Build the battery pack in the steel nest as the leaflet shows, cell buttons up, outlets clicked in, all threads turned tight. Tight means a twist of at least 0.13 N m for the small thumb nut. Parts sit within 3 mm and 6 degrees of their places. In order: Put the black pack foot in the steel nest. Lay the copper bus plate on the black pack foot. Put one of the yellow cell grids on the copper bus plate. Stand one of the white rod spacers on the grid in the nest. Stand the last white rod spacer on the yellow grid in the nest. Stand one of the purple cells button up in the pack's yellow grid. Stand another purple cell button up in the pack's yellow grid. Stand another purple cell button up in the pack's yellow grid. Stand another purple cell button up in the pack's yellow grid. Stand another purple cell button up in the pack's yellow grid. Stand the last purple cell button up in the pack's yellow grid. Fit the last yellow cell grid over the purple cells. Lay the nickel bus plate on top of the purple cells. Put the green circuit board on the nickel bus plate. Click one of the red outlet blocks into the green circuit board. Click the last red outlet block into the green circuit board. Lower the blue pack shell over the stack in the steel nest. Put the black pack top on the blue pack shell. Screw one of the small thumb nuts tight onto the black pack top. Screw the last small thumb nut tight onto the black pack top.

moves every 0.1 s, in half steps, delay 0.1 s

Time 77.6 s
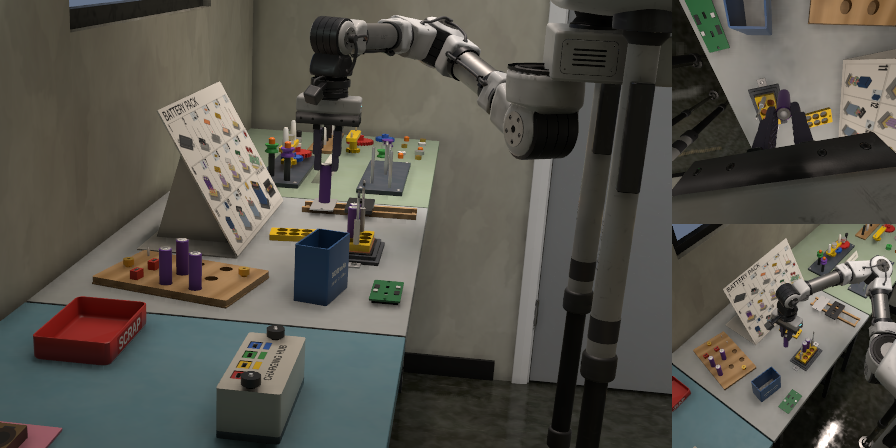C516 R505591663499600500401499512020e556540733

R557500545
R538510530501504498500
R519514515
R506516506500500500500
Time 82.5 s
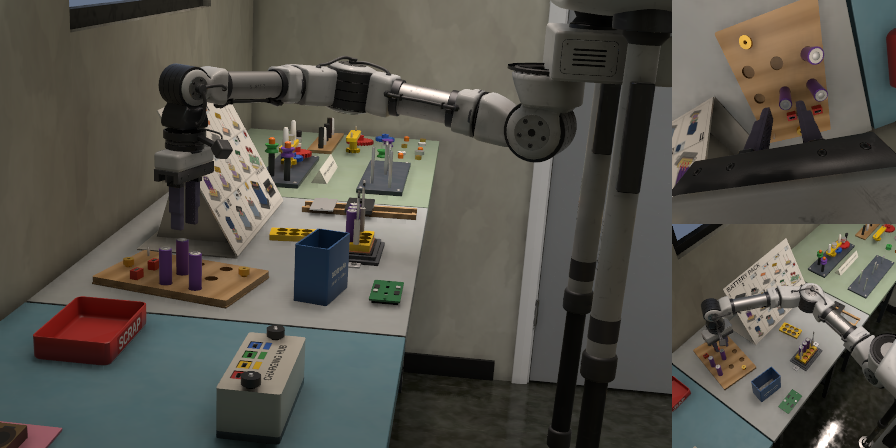C516 R444612629500600500460500408034e511559689

hold
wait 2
R500518500
R498536499
R498544499
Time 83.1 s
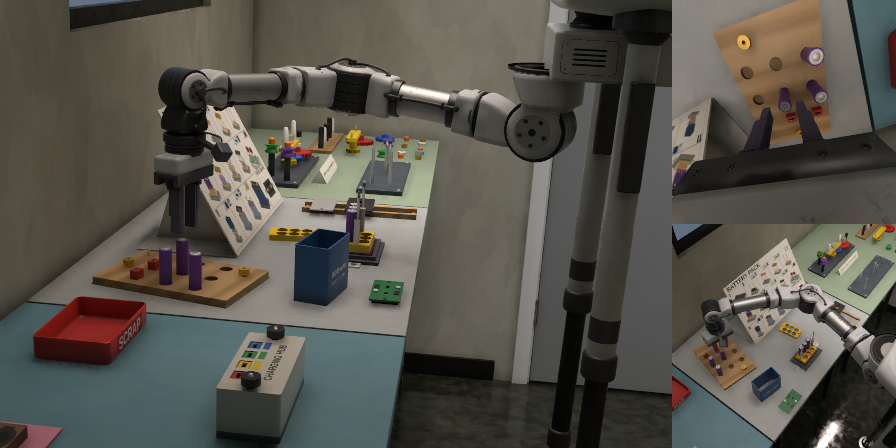C516 R444614629500600500460500408034e511559689

R500536500
R500520500
hold
hold
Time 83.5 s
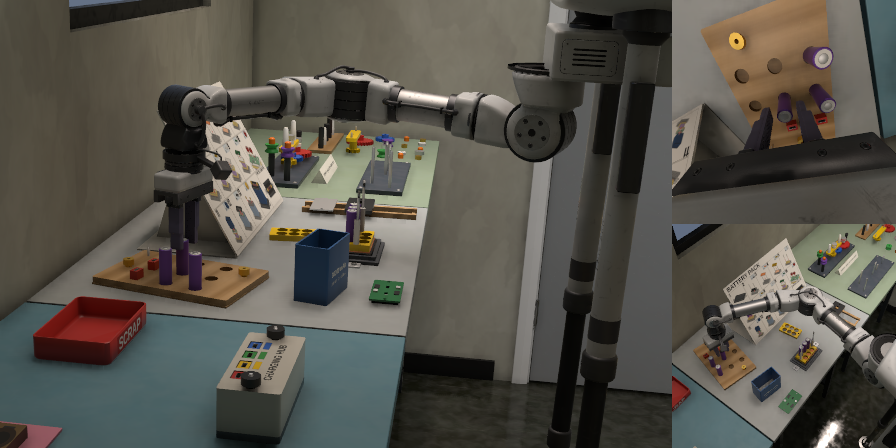C516 R444620629500600500460500408034e511563689

R500500500500500500477
hold
hold
hold
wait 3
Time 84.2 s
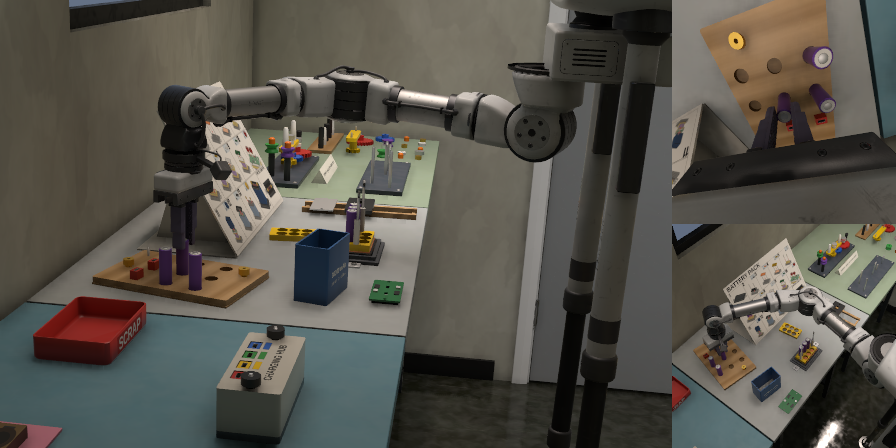C516 R444620629500600500460500408020e511563689

hold
R500480500
R502460505
R508444534500498500500
R521442569500496500500
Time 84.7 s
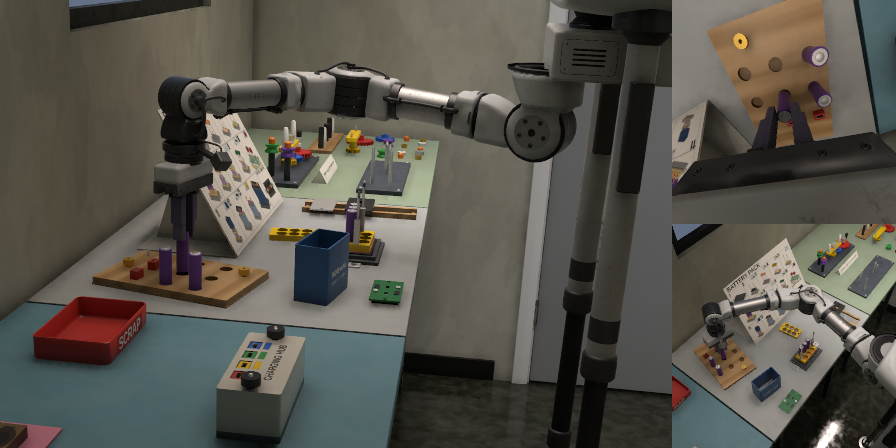C516 R444615630500600500460500408020e511561689

R546446587500494500500
R569450586500492500500
R589456579500490500500
R598460575501488498500
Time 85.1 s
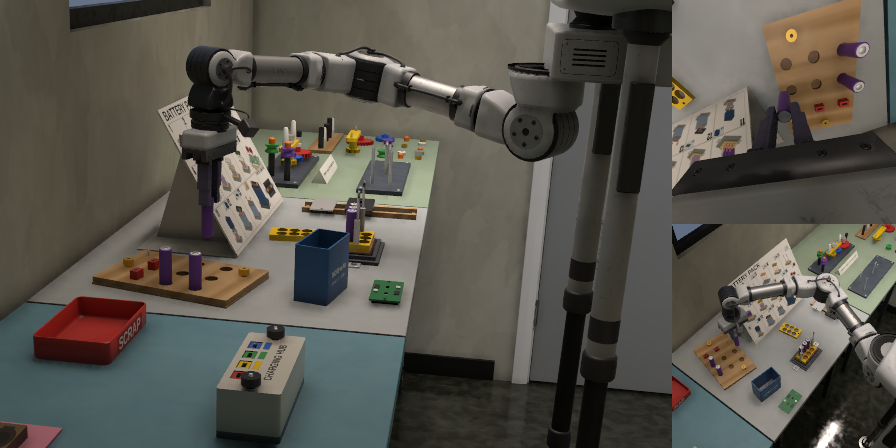C516 R454604647499600500465500406020e519555705

R604466569501488498500
R607468563501488498500
R610470558501490498500e584496571
R613470556499490497500
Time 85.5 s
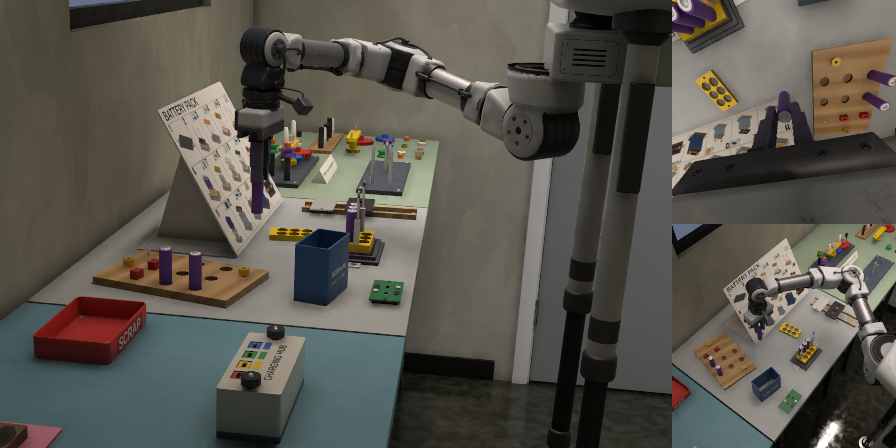C516 R475597661499600500473500404020e536552723

R615474552499488497500e603476561
R618476547501488498500e611462552
R621480537501488498500e608474544
R621486528501490498500
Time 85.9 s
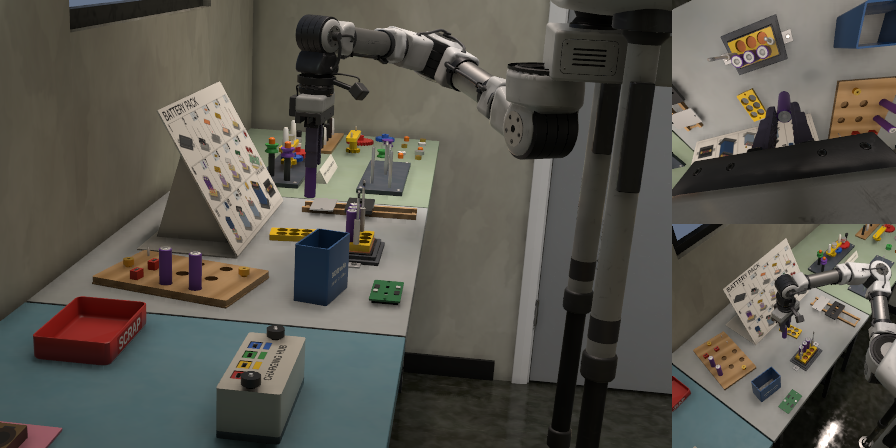C516 R499592671499600500480500402020e556548736

R606492515498492499500
R585498499498494499500
R559506484499496497500
R537512479
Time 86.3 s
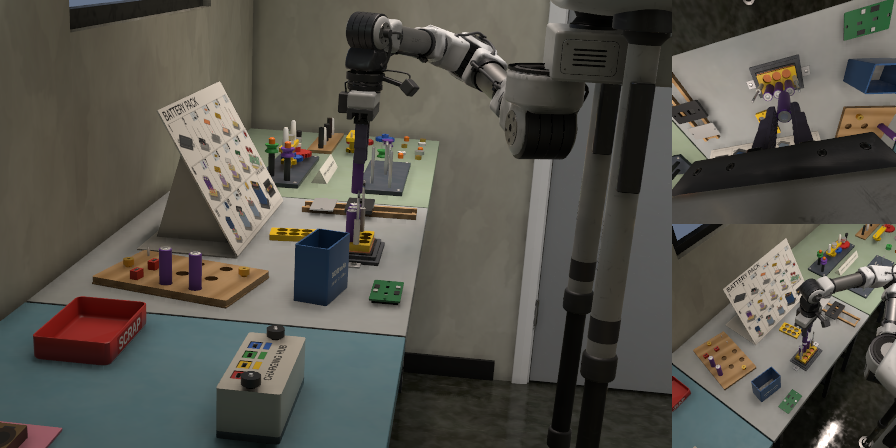C516 R519590673499600500485500401020e574548742

R518514485
R506514494
hold
hold
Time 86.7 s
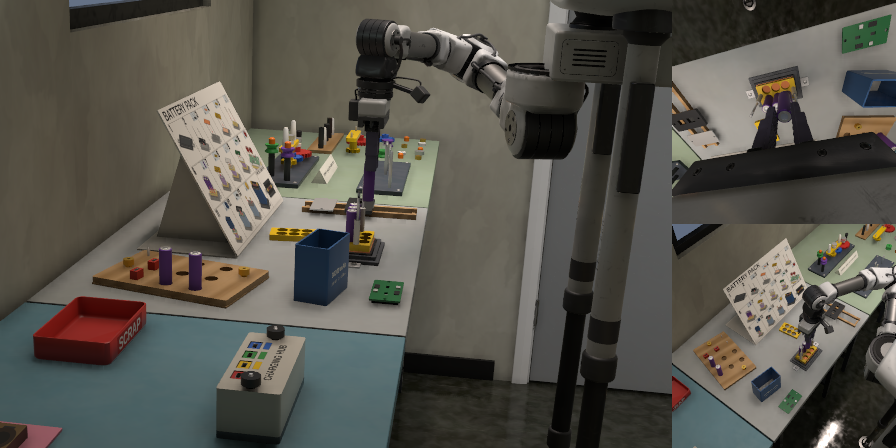C516 R523593670500600500486500401020e575549742

hold
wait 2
R496528498
R492560498
R495588497
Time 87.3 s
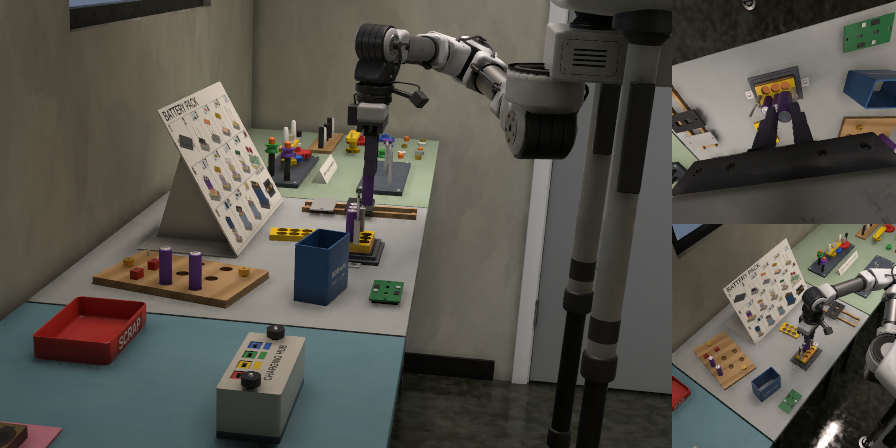C516 R522597670500600500486500401020e575550743

R498596499
R501578498
R500550500
R500522500
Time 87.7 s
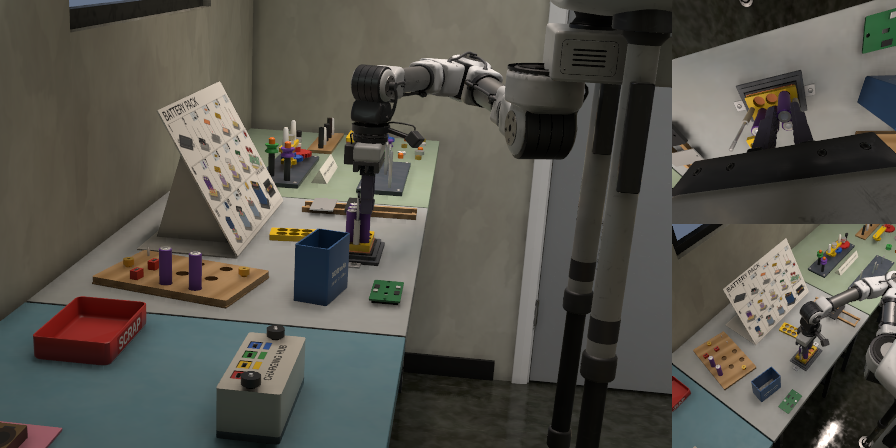C516 R522614670500600500486500401020e573559744

hold
hold
R500500500498498499510
R500500500498498499507
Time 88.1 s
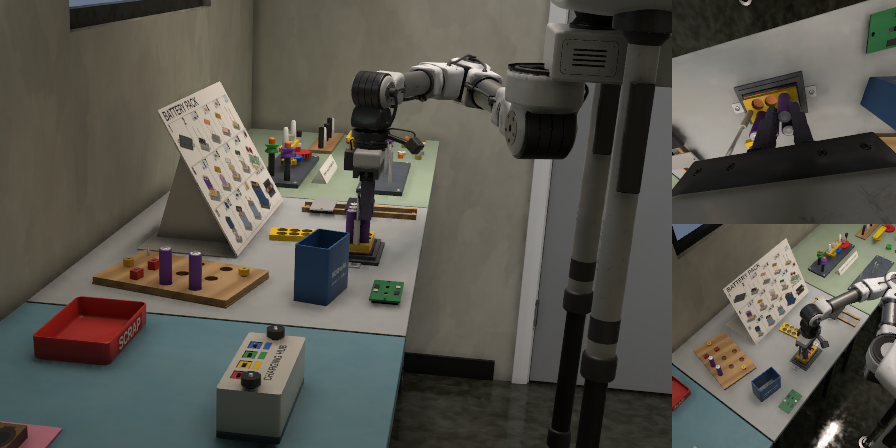C516 R522616670500600500486500401020e574560744

R500500500500500500500
hold
hold
hold
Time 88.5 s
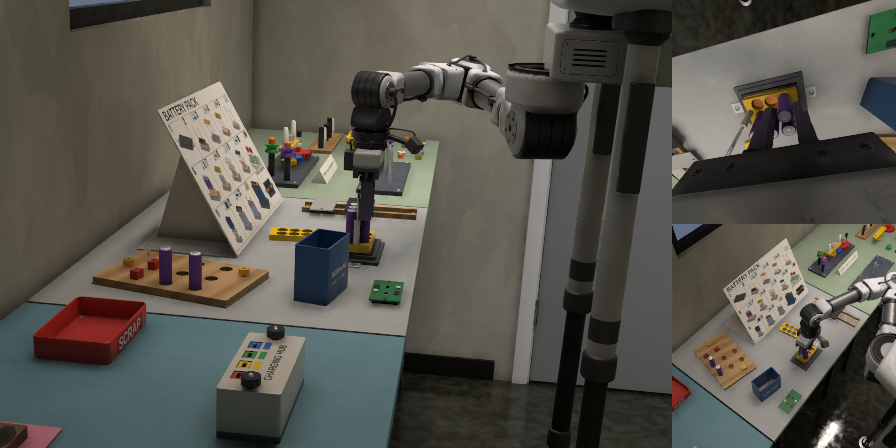C516 R522616670500600499486500401027e574560744

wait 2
R500474500
R498446499
R487416491
R471408475500498500500
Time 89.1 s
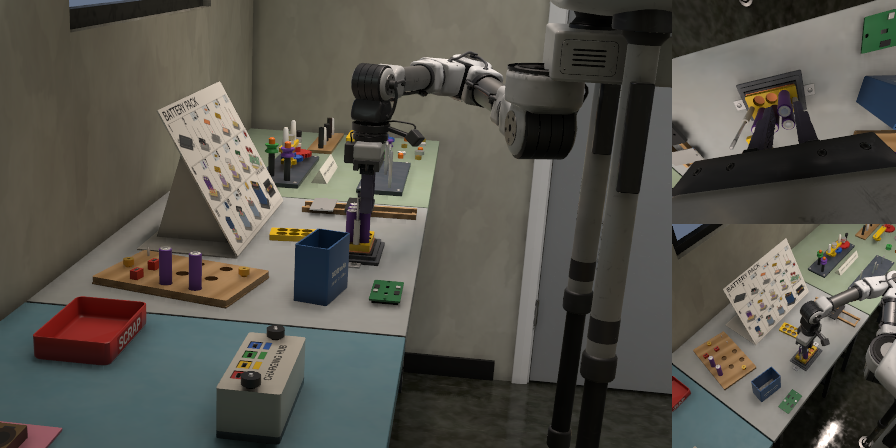C516 R522611670500600500486500401027e574558744

R439432448500496500500
R412470424500496500500
R394498410500496500500
R393510409500494500507
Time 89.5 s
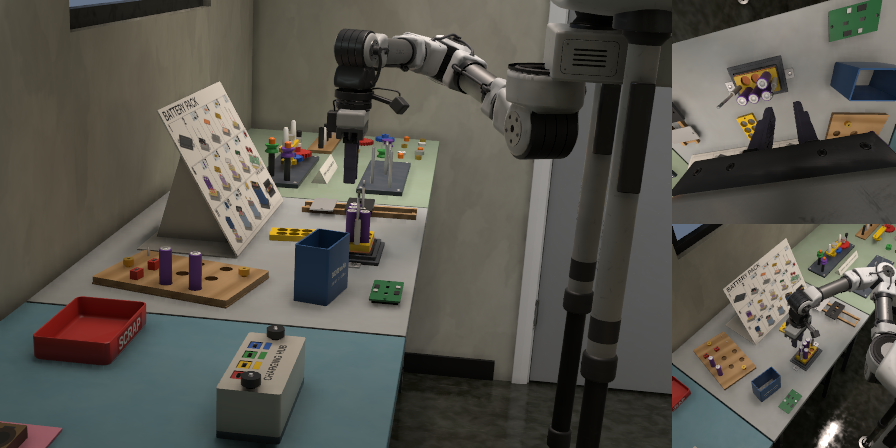C516 R510597661500600500488500401027e558549737

R392514411
R392518411499494502500
R392522411499494502500
R393526412499494502500
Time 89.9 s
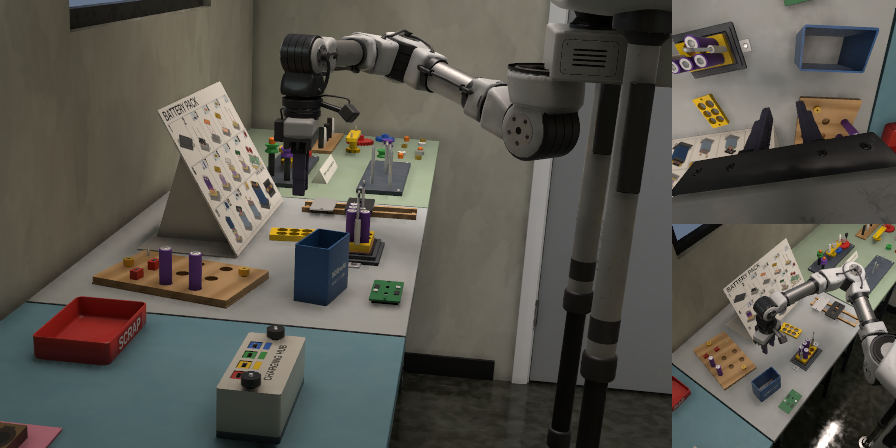C516 R488599642501600500492500400034e534548720

R393528412501496503500
R395532413501496503500
R404532422501496503500
R418532434499496502500
